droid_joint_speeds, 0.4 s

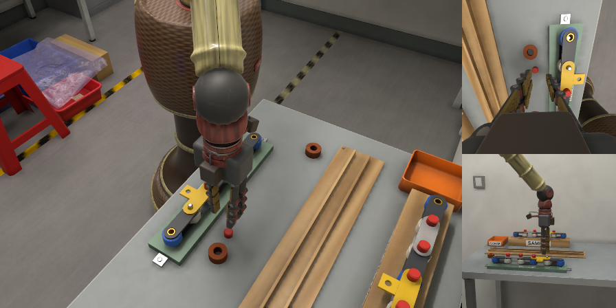R joints 63 38 28 69 0 46 38, 340 -608 856, -1 1 -100, -98 19 1, 33. Torso joints 236. Base. Camera 531 -1027 1481, -27 64 -72, 93 37 -1

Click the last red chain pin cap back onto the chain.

[-0.02, 0.16, 0.00, -0.12, 0.00, -0.05, 0.02, 0.75, 0.000, 0.000, 0.000, 0.000]
